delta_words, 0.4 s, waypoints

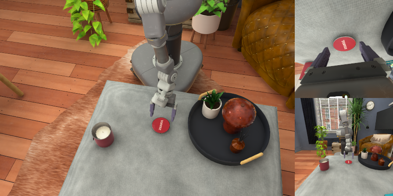R 20 1039 612, -12 91 -41, 96 0 -29, 94. Camera 1087, -4 82 57, 100 5 0

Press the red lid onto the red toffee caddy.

R left 2 down 14 near 6 tipaway 0
